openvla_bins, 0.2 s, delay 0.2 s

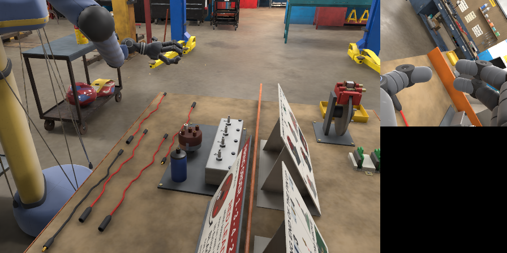R -44 -358 1538, 96 13 23, 26 -36 -89, 32, tips 0 -28 158, 15 26 160, -15 26 160. Base. Camera 686, -1 -88 -48

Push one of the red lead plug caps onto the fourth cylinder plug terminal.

133 132 129 148 141 134 54 128 128 128 128 128 128 128 128 128 128 128 128
